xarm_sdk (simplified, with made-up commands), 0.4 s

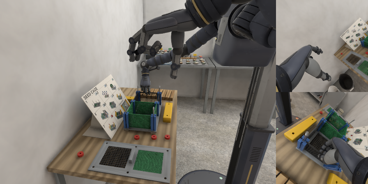R 507 -335 110, -7 -13 -99, -12 99 -12, 0, tips 16 40 123, 21 56 123, 3 54 120, -10 40 66, -22 39 60. L 359 467 546, 29 -9 -95, -91 27 -30, 91, tips 15 7 124, 23 -97 126, 6 -101 125, -10 -40 67, -22 -39 60. Base. Camera 305 863 647, 22 -89 -40, -97 -22 -3
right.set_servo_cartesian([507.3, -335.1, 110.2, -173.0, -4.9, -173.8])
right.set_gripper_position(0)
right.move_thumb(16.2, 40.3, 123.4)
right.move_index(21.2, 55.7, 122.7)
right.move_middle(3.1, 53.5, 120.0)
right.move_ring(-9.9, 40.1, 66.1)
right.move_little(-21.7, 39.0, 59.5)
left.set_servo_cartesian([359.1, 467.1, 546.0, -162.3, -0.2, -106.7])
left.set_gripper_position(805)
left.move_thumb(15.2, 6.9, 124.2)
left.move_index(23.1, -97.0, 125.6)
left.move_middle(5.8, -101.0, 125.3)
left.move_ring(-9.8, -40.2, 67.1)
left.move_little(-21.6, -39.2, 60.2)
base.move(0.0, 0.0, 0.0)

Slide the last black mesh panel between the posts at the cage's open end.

right.set_servo_cartesian([507.7, -334.7, 118.7, -173.0, -4.9, -173.8])
right.set_gripper_position(11)
right.move_thumb(16.3, 39.9, 123.5)
right.move_index(21.3, 56.5, 122.8)
right.move_middle(3.1, 55.5, 120.0)
right.move_ring(-10.2, 40.1, 66.5)
right.move_little(-21.4, 39.1, 59.9)
left.set_servo_cartesian([351.9, 426.9, 479.0, -162.3, -0.2, -106.8])
left.set_gripper_position(468)
left.move_thumb(15.3, -13.9, 124.2)
left.move_index(23.9, -78.1, 125.7)
left.move_middle(5.8, -80.9, 125.3)
left.move_ring(-9.8, -40.2, 66.4)
left.move_little(-21.4, -39.4, 59.7)
base.move(0.2, 0.0, 0.0)
